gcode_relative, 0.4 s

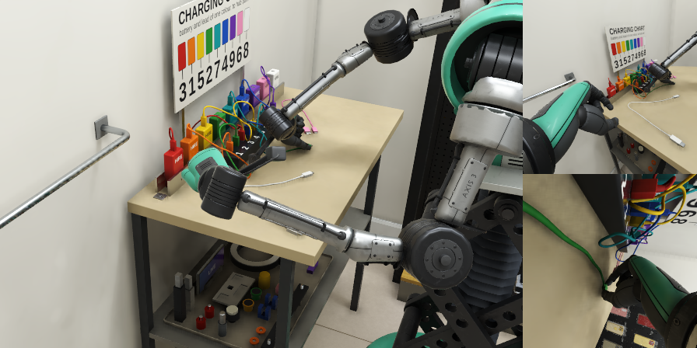R 474 -193 13, -50 -61 -62, 77 -64 1, 3, tips 15 34 125, 16 60 125, 6 44 75, -10 40 67, -22 39 60. L 456 304 163, 7 -62 -78, -79 45 -42, 8, tips 15 -31 125, 15 -64 125, 6 -44 74, -10 -40 66, -21 -39 60. Base. Camera 23 1179 744, 33 -80 -50, -92 -40 4

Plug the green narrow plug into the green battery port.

T1 G91 G1 X0.6 Y0.0 Z-4.6 A0.0 B0.0 C0.0 S2.3
